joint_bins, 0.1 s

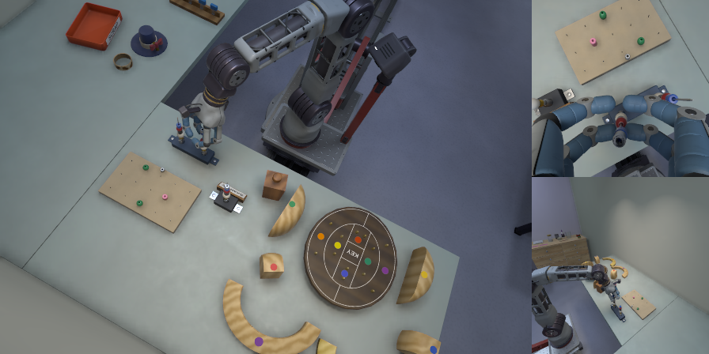R joints 26 -5 100 0 61 90, 723 -213 932, 35 -17 -92, -45 -89 0, 7, tips 18 -13 130, 18 11 130, -18 12 130, -18 -12 130. Torso joints 54. Base. Camera 1119 85 1781, -41 -8 -91, -45 89 12

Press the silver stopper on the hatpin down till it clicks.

128 128 128 128 128 128 33 128 128 128 128 128 128 128 128 128 128 128 128 128 128 128 128
